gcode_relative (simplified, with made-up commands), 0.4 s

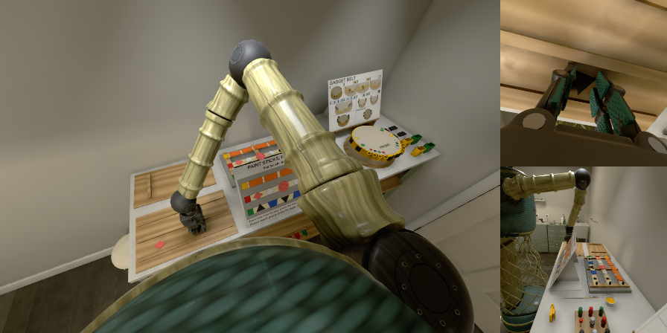R 508 30 24, -1 0 -100, -13 -99 0, 33. Base. Head -27 50. Camera 119 -35 819, 58 -29 -76, -45 -89 0

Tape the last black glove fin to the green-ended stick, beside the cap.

G91 G1 X0.3 Y0.0 Z8.3 A0.0 B0.0 C0.0 S31.1
